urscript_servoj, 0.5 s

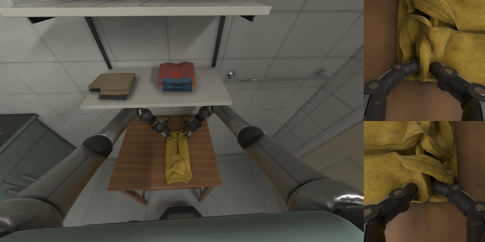R joints 55 11 -44 38 -75 -18 93, 633 -50 800, -1 51 -86, 100 3 0, 16, tips 0 -16 144, 23 99 132, 0 17 146, -23 103 129. L joints 53 13 -42 40 -74 -18 94, 636 58 800, 1 -53 -85, -100 -1 -1, 10, tips 0 15 145, 23 -102 129, 0 -13 147, -23 -100 131. Torso joints 783. Base. Head -3 49. Camera 134 -4 1507, 66 -3 -75, -5 -100 0
servoj([0.9552, 0.1919, -0.7696, 0.6552, -1.3099, -0.3163, 1.6185]) # right
rq_move(222) # right
set_thumb([0.000, -0.016, 0.144]) # right
set_index([0.023, 0.099, 0.132]) # right
set_middle([0.000, 0.017, 0.146]) # right
set_ring([-0.023, 0.103, 0.129]) # right
servoj([0.9256, 0.2239, -0.7409, 0.7018, -1.2965, -0.3128, 1.6412]) # left
rq_move(235) # left
set_thumb([0.000, 0.015, 0.145]) # left
set_index([0.023, -0.102, 0.129]) # left
set_middle([0.000, -0.013, 0.147]) # left
set_ring([-0.023, -0.100, 0.131]) # left
set_torso([0.783])
set_base([0.000, 0.000, 0.0000])
set_head([-0.0522, 0.8493])

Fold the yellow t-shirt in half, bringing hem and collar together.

servoj([0.8340, 0.2773, -0.7388, 0.9271, -1.2478, -0.3738, 1.6675]) # right
rq_move(255) # right
set_thumb([0.000, -0.010, 0.146]) # right
set_index([0.023, 0.102, 0.129]) # right
set_middle([0.000, 0.009, 0.147]) # right
servoj([0.8176, 0.2963, -0.7175, 0.9386, -1.2314, -0.3628, 1.6676]) # left
rq_move(255) # left
set_thumb([0.000, 0.007, 0.145]) # left
set_middle([0.000, -0.008, 0.147]) # left
set_ring([-0.023, -0.103, 0.128]) # left
